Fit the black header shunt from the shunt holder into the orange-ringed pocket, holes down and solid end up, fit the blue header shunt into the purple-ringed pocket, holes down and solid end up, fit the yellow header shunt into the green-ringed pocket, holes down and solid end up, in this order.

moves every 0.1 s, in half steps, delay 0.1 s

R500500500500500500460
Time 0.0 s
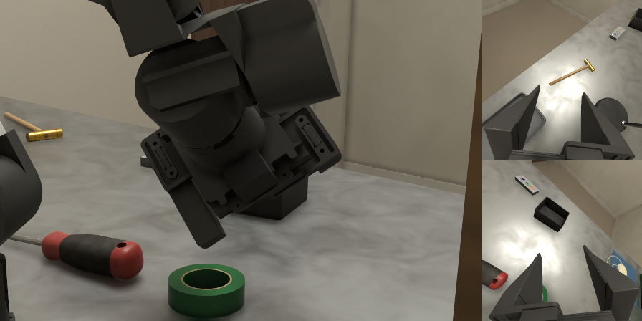C516 R497543418529557576581443512073 L395541545577563505499510401075

R505502505491490496460
R513508515476476490460
R520508529461460482472
R524506545452446478500
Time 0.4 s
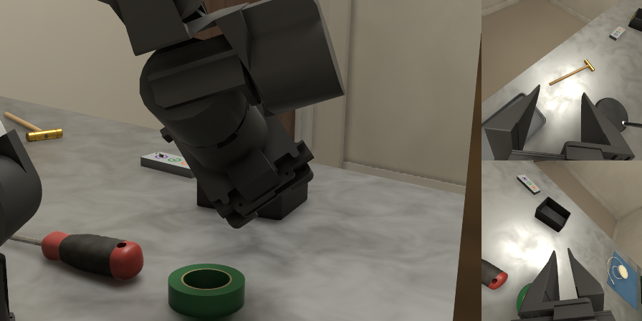C516 R497544420524561576579443521012 L395541545577563505499510401075

R522506555447440471500
R514510559445436470500
R505516563446434468500
R500518568444430466500
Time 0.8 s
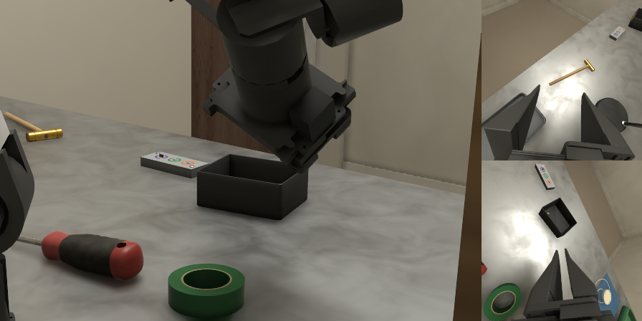C516 R500542431512573568559440554012 L395541545577563505499510401075

R499522572445428462500
R496524575446426460500
R493526581449424457500
R488528585449422455500
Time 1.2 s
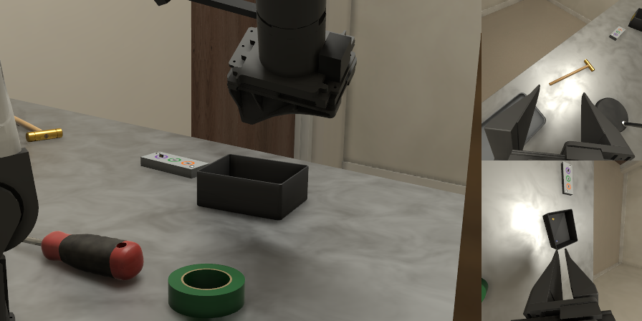C516 R499543444504584555525446581012 L395541545577563505499510401075

R478528591452420451500
R473526596453418447500
R462524598455416446500
R451518599458418443500
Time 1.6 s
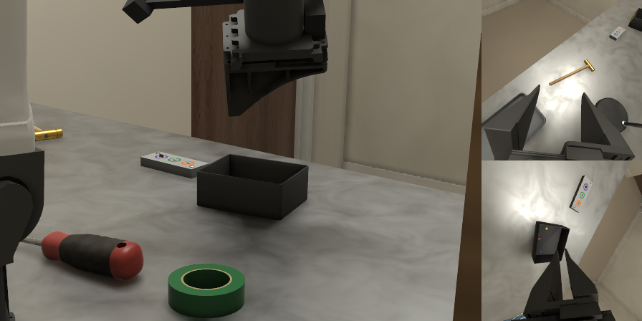C516 R494546461505591541480460590012 L395541545577563505499510401075

R443516599461418441500
R435514599465420442500
R435524599467424441500
R443538597471426442500
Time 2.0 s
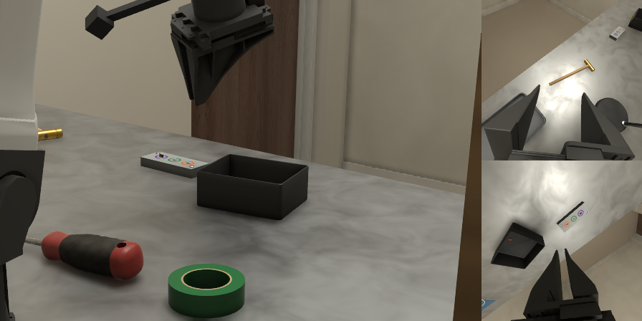C516 R482546479514593534439481577012 L395541545577563505499510401075

R459556585476436447500
R481568571482448456500
R497566555487464468500
R504554542493476478500
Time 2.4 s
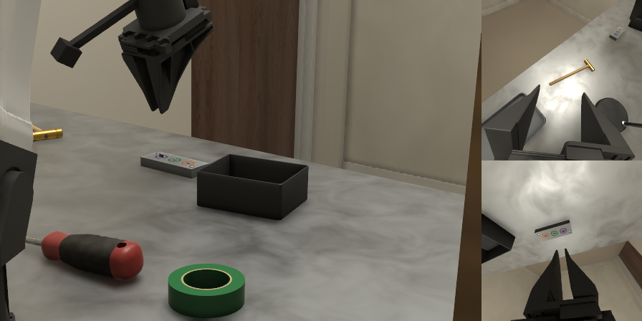C516 R474555489522593529419501558012 L395541545577563505499510401075

R507532532497488485500
R504514526502494492500
R502502517503498497500
R502498511502500499500
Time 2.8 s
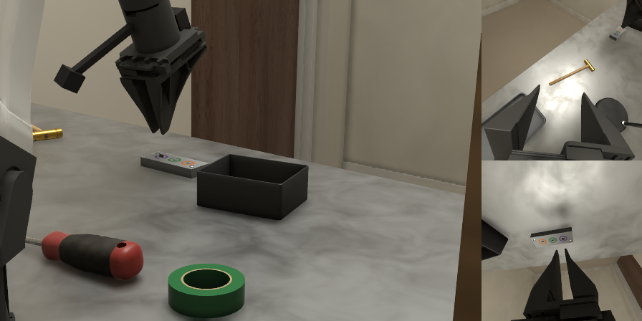C516 R474559490524593528416505555012 L395541545577563505499510401075

R501498506
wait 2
R503524515505504503500
R505546524507506506500
R506558526508506508500
R503566521504506509500
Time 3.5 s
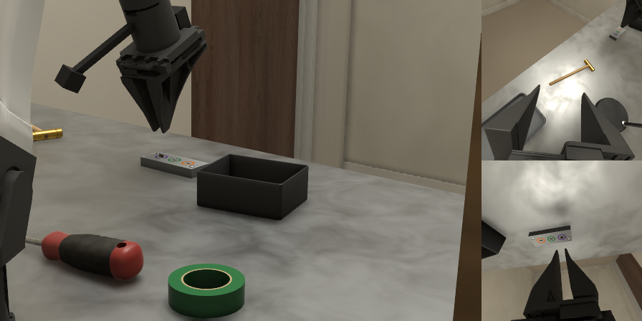C516 R475559492524592530417503556012 L395541545577563505499510401075

R502566509
R502554499496504507500
R501540494497504505500
R499528494
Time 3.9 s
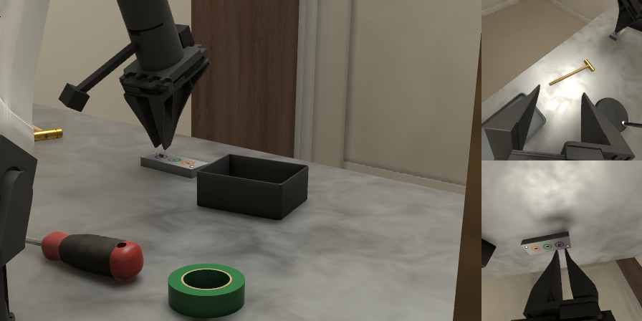C516 R475565493522593529417502556012 L395541545577563505499510401075

R499518496497502503500
R499508498498502501500
R499506498
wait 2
R499524496495500503500
R498540491491500502500
R498548489489500503500
R498552489
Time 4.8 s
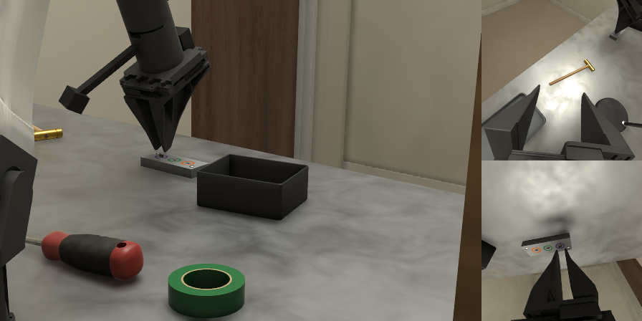C516 R475566493522593529417502556012 L395541545577563505499510401075

R498548489489500503500
R500500500500500500500
hold
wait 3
R500502500500500500497
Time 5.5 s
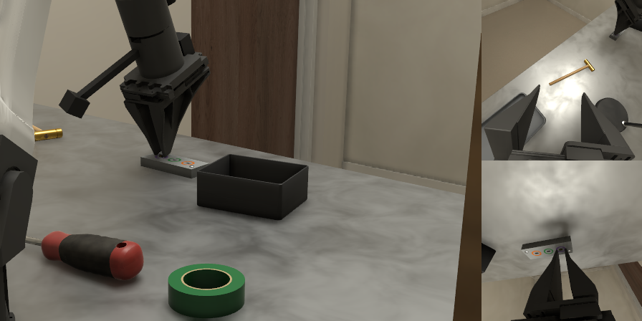C516 R475567492522593528417503556012 L395541545577563505499510401075

hold
R500502498500500500497
hold
R500502500
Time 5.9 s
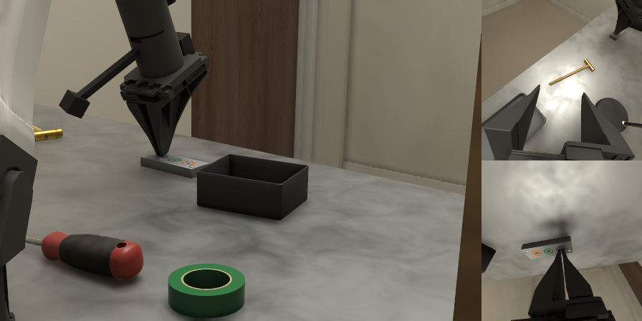C516 R475567492522593528417503556004 L395541545577563505499510401075

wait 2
R498472500501500502496
R499448496505498503497
R506444485503496503500
R516448477503492503500
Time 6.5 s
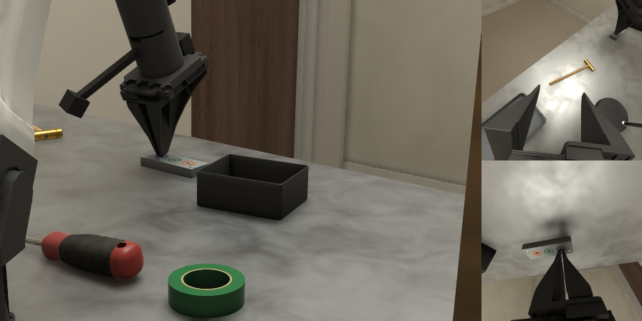C516 R475566492522593528417503556004 L395541545577563505499510401075

R528450476506492501500
R542458481511492498500
R546474480
R543488477509496498500
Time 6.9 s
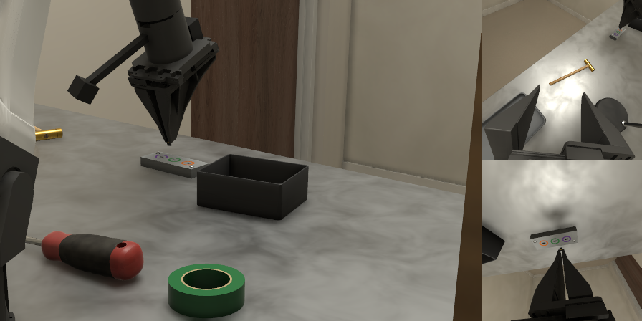C516 R479562489522593530417502555004 L395541545577563505499510401075

R535494484508498500500
R527498490508500500500
R518514494503500503500
R511532497499500504500
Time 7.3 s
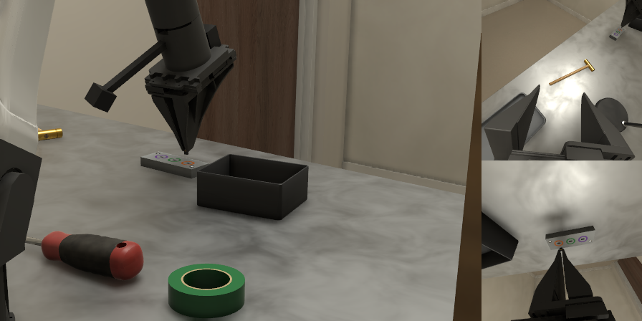C516 R484564486522593529417502556004 L395541545577563505499510401075

R503532497497500503500
R499530494
R497522495
R497514497
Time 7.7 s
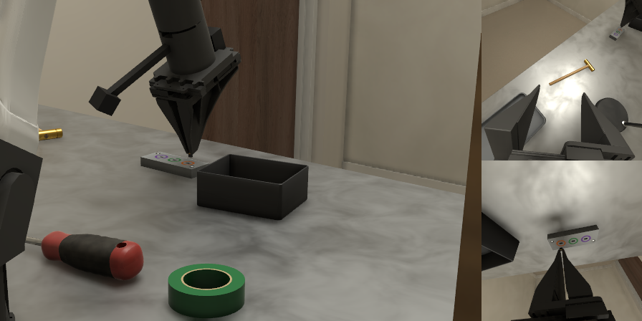C516 R484565486522593529417502556004 L395541545577563505499510401075

R496510499498500501500
hold
hold
R498508500
R500502498500500500500
R502500499
hold
hold
R495502497499498504500
R487502493496498507500
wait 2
R495500495499500504500
R502500500500500500500
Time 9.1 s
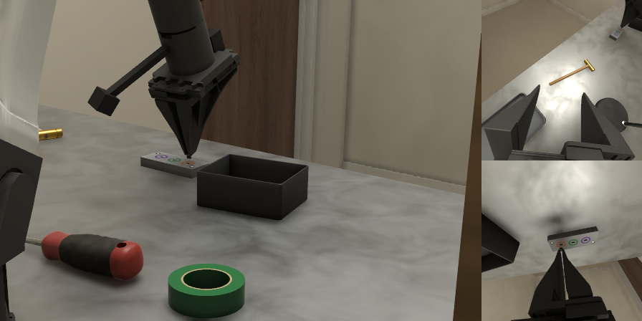C516 R483565486520594529417501556004 L395541545577563505499510401075

hold
R501498502
hold
hold
R500498510506500501500
R499496514508498502500
R500498510506500501500
R501498504502500500500
hold
hold
R502498507502500499500
R503498511504500499500
R502498507502500499500
R501500502500500500500
R500500500
hold
hold
R502500507502500499500
R504498509504500499500
R503500505
R502502500500500500500
R500502498
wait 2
R499520494496500501500
R496536491491500502500
R497542489489500503500
R497546489
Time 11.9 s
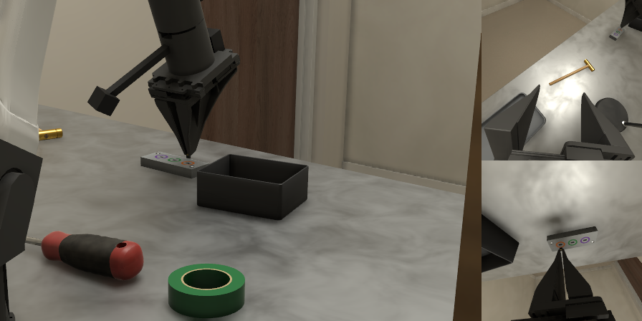C516 R483565486521593529417501556004 L395541545577563505499510401075

R497548487489500503500
R498542489489500503500
hold
R498534489
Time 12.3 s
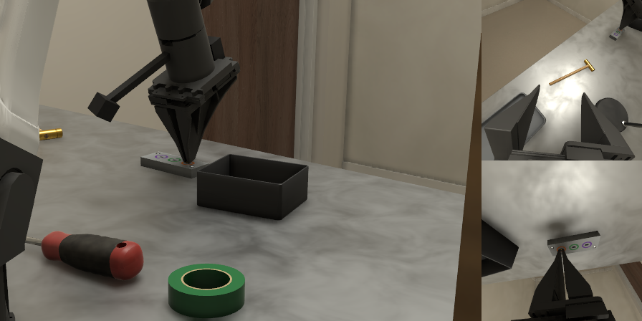C516 R483567486520594527417501556004 L395541545577563505499510401075

R499522494494500501500
R501510496498500501500
R501506496
hold
R500506498498500500500
hold
hold
R500504498500500500510
R500502500500500500509
R500500500
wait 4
R505454497501492502500
R510414494501484504500
